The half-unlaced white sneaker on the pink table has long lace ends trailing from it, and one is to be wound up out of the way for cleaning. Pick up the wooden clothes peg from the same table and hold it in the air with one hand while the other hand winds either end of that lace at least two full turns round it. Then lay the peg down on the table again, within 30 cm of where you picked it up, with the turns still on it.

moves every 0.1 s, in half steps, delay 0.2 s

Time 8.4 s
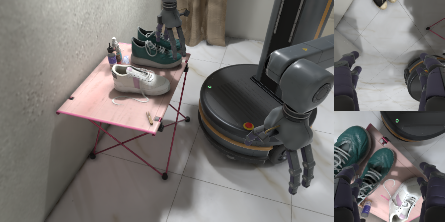C543 R499657534500600500544500410152t522413676i522587676m478587676r478413676e539565631 L569650365500600500456500590152t522588676i522412676m478412676r478588676e653582434

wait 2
R500498500 L500498500
Re498506504 Le501510498
Re497512505 Le501516498
Re497516505 Le503520499
Re496516505 Le502522496
Re495520506 Le502526496
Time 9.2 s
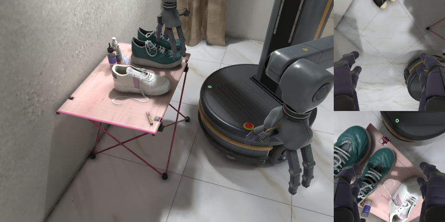C543 R499657533500600500544500410152t522413676i522587676m478587676r478413676e538568631 L569649365500600500456500590152t522588676i522412676m478412676r478588676e653584434

Re495522506 L500498500e502530496
Re494524508 Le501532494
Re492526507 Le501534494
R500498500e492528507 Le499536493
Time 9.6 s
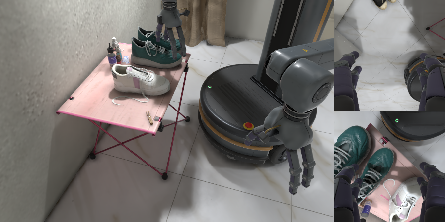C543 R499657534500600500544500410152t522413676i522587676m478587676r478413676e537572633 L569649365500600500456500590152t522588676i522412676m478412676r478588676e654591433

Re493530506 Le499538493
Re493530506 Le497540492
Re493530506 Le497540492
Re491530505 Le497540492
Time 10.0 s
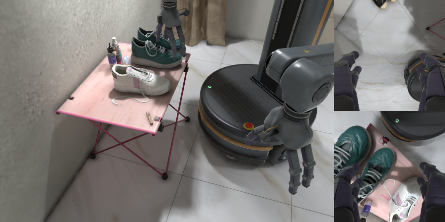C543 R499657533500600500544500410152t522413676i522587676m478587676r478413676e536578634 L569649365500600500456500590152t522588676i522412676m478412676r478588676e654599432

Re491532505 Le495540491
Re492532503 Le493540490
Re492532503 Le493538490
Re492532503 Le493538490
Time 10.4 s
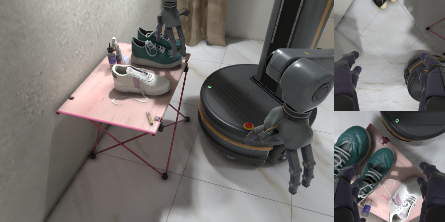C543 R499657533500600500544500410152t522413676i522587676m478587676r478413676e534585636 L569649365500600500456500590152t522588676i522412676m478412676r478588676e653608430

R500502500e492532503 Le494538489
Re493532501 Le494536489
Re493528501 Le493532490
Re494524499 L500500500e493528492
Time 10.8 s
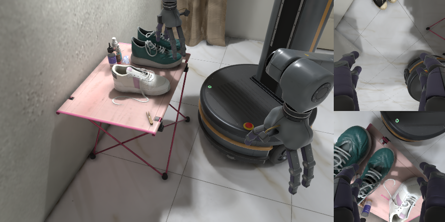C543 R499657534500600500544500410152t522413676i522587676m478587676r478413676e533592636 L569649365500600500456500590152t522588676i522412676m478412676r478588676e652616428

Re496520500 L500502500e494522493
Re497516501 Le495518496
L500502500
R500502500e498508499 Le499508497
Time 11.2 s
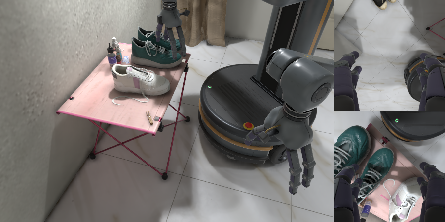C543 R499657533500600500544500410152t522413676i522587676m478587676r478413676e532596637 L569649365500600500456500590152t522588676i522412676m478412676r478588676e650621426

Re498506499
hold
hold
hold
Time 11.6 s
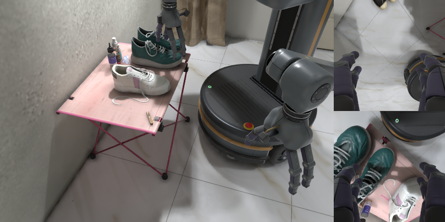C543 R499657533500600500544500410152t522413676i522587676m478587676r478413676e531597637 L569650365500600500456500590152t522588676i522412676m478412676r478588676e650622426

hold
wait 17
R497494497t500506500i500494500m500494500r500506500 L490500508500508500500t500494500i500506500m500506500r500494500e511488485
R494488493t500512500i500488500m500488500r500512500 L476500519500516500500t500488500i500512500m500512500r500488500e522472471
R492484490t500511500i500489500m500489500r500511500 L464500530500522500500t500489500i500512500m500512500r500488500e526460459
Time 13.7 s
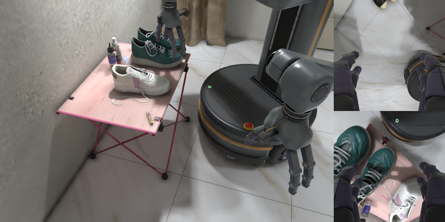C543 R499657533500600500544500410152t522413676i522587676m478587676r478413676e531597637 L569650365500600500456500590152t522588676i522412676m478412676r478588676e650622426

R487482485t500508499i500489499m500489499r500511499 L455500534500524500500t500492500i500511500m500511500r500489500e524452449
R484482482500504500500t500506500i500489500m500489500r500511500 L448500540500526500500t500494500i500511500m500511500r500489500e516444441
R481482480500508500500t500505500i500489500m500489500r500511500 L445500543501530503500t500495500i500511500m500511500r500489500e509438438
R479484479500518500500t500506500i500488500m500488500r500512500 L444500545501532503500t500494500i500511500m500511500r500489500e501434436
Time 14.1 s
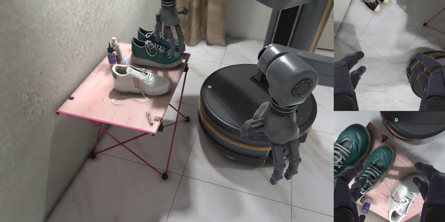C543 R497654531500600500544500410129t522426676i522573676m478573676r478427676e530599634 L562650371501600499470501595129t522574676i522427676m478427676r478573676e655614417

R476488480500530500500t500507500i500489500m500489500r500511500 L444502545502532501500t500493500i500511500m500511500r500489500e485450447
R475490482500538500500t500508500i500488500m500488500r500512500 L442502544502534501500t500492500i500511500m500511500r500489500e468476465
R477492483500542500500t500509500i500488500m500488500r500512500e487512476 L440502543503536503500t500491500i500512500m500511500r500489500
R478494481500544500500t500509500i500488497m500488497r500512497e474492486 L440502543503538503500t500491500i500512498m500512498r500488498
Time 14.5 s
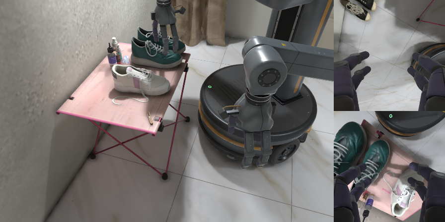C543 R493651527500600500531500405106t522434676i522559676m478559676r478441676e527605627 L550650380501600499493501600107t522566676i522440676m478440676r478560676e654601404

R477494483500548500500t500509500i500488490m500488490r500512490e469484490 L440504543501538503500t500491500i500512492m500512492r500488492
R478496485499552502500t500509500i500487483m500487483r500513483e477492487 L439504542501538503500t500491500i500512485m500512486r500488486
R481496484499554502500t500510499i500489484m500489484r500511484e478492490 L440504543502540501500t500491500i500512483m500512483r500488483
R481496484498556499500t500512491i500490490m500490490r500510490e482494487 L440504543500540500500t500489491i500510488m500511488r500489488
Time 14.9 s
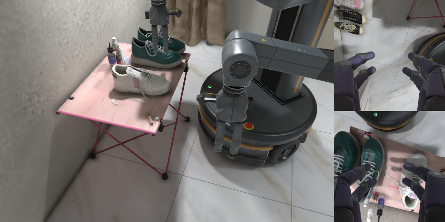C543 R487649523500600501493501400074t522447676i522540669m478540669r478460669e521605622 L536651391500600500524500597076t522553676i522459671m478458671r478542671e641602399

R481498484498558499500t500512485i500490496m500490496r500510496e481490489 L439506542499540502500t500488486i500510495m500510494r500490494
R483500483500560500500t500512483i500490499m500490499r500510499e485500484 L439508542501538503500t500488482i500509498m500509498r500491498
R485500484500562500500t500511489i500495500m500495500r500505500e485500484 L440510545501538503500t500489488i500506499m500506499r500494499
R486500483500564500500t500508495i500495500m500495500r500505500e487498485 L440512545500538500500t500492494i500504500m500504500r500496500
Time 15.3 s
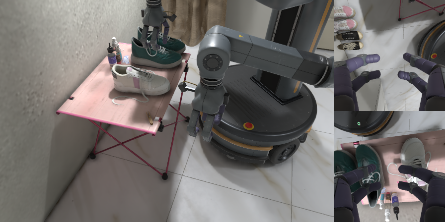C543 R483649519500600500451500413045t522463664i522527656m478527656r478473656e517603619 L523652400501600500552500585047t522538665i522472656m478472656r478528656e627605400

R486500483499564502500t500506499i500496500m500496500r500504500e484494486 L438512544500536500500t500493498
R489502482499564502500t500505500e484496486 L438512544501536503500t500493499
R490502480500566500500t500507500e492510479 L440516545501536503500t500497499i500502499m500502499r500498499
R490502478498566499500t500504499i500497499m500497499r500503499e492508479 L440518545499532502500t500495498i500508496m500508496r500492496
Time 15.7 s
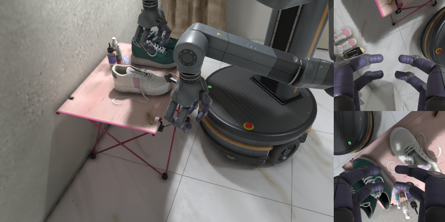C543 R480649516500600501420500440029t522473656i522521656m478521656r478479656e515603616 L511654409501600500572499570032t522528656i522477656m478477656r478523656e617607402

R489502477497564501500t500506497i500491496m500491496r500509496e489500482 L440520545499530502500t500500501i500502499m500502499r500498499
R489502475499562502500t500501499i500498499m500498499r500502499e492508474 L442524544499530502500t500497499i500504498m500504498r500496498
R490502473500562500500t500504499i500496498m500496498r500504498e490508473 L445528543502528501500t500500501i500496502m500496502r500504502
R491504472500560500500t500500501i500505502m500505502r500495502e487502476 L448534542502524501500
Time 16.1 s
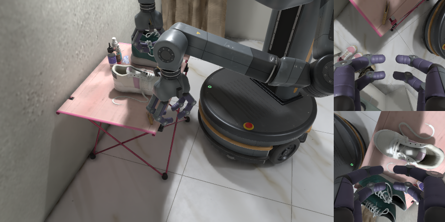C543 R477649511500600500400500491015t522480654i522514654m478514654r478486654e512605610 L496659420500600500588500547022t522523655i522482654m478482654r478518654e600609407

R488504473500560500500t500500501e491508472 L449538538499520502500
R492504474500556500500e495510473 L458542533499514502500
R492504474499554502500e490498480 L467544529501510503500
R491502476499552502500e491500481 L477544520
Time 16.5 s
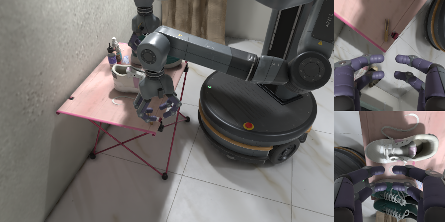C543 R475650505500600501405500531017t522481655i522517655m478517655r478483655e510606605 L486666427501600500595499532024t522522656i522479655m478479655r478521655e592610411

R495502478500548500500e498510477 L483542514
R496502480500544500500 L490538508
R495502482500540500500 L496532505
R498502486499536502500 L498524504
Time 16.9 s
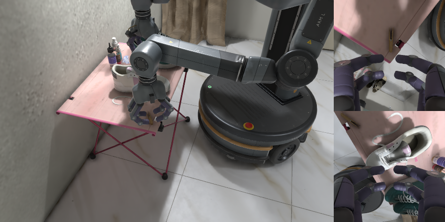C543 R474651499500600501427500568019t522481656i522519656m478519656r478481656e509608598 L480676432500600500596500528025t522522656i522478656m478478656r478522656e586612416

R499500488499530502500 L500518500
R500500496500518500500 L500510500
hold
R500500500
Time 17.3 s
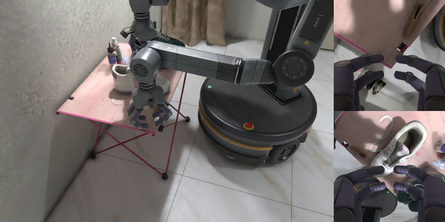C543 R473651497500600500445500583019t522481656i522519656m478519656r478481656e510610595 L479681433500600500596500528025t522522656i522478656m478478656r478522656e586612417

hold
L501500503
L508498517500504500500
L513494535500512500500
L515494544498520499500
